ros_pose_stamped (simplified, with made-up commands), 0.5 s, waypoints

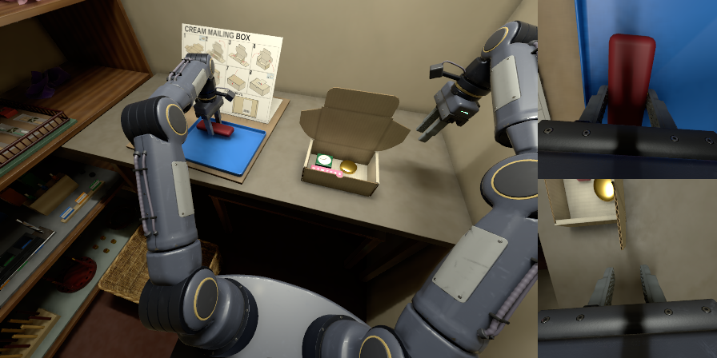R 605 -268 168, -1 19 -98, 100 -1 -1, 34. L 608 397 41, 0 1 -100, -100 10 0, 50. Base. Head 16 52. Camera 47 21 546, 59 17 -79, 28 -96 0
right_pose: {position: {x: 0.6049, y: -0.2678, z: 0.1683}, orientation: {x: -0.709, y: -0.699, z: -0.063, w: 0.069}}
right_gripper: {position: 0.0339}
left_pose: {position: {x: 0.6083, y: 0.3974, z: 0.0415}, orientation: {x: -0.673, y: 0.740, z: 0.003, w: 0.003}}
left_gripper: {position: 0.0496}
base: {forward: 0.0000, left: 0.0000, turn_left: 0.000}
head: {pan: 0.279, tilt: 0.907}

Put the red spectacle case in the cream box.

right_pose: {position: {x: 0.6044, y: -0.2683, z: 0.1684}, orientation: {x: -0.711, y: -0.697, z: -0.062, w: 0.069}}
left_pose: {position: {x: 0.5807, y: 0.3104, z: 0.0859}, orientation: {x: -0.676, y: 0.737, z: 0.003, w: 0.001}}
left_gripper: {position: 0.0457}
